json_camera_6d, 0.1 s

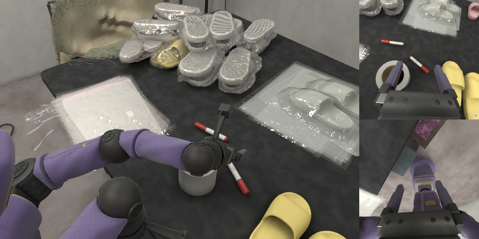R -86 247 534, 0 73 68, -13 68 -72, 68. L 123 67 709, 49 -6 87, 81 40 -43, 68. Camera 744, -1 -73 -69
{"right": {"position": [-0.086, 0.247, 0.534], "rotation": [0.991, 0.091, -0.098, -0.134, 0.677, -0.724], "gripper": 0.068}, "left": {"position": [0.123, 0.067, 0.709], "rotation": [0.325, -0.915, -0.241, 0.812, 0.400, -0.425], "gripper": 0.068}}

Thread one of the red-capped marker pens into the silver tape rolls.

{"right": {"position": [-0.086, 0.258, 0.545], "rotation": [0.991, 0.093, -0.096, -0.134, 0.677, -0.724], "gripper": 0.068}, "left": {"position": [0.122, 0.079, 0.721], "rotation": [0.326, -0.915, -0.240, 0.813, 0.400, -0.424], "gripper": 0.068}}
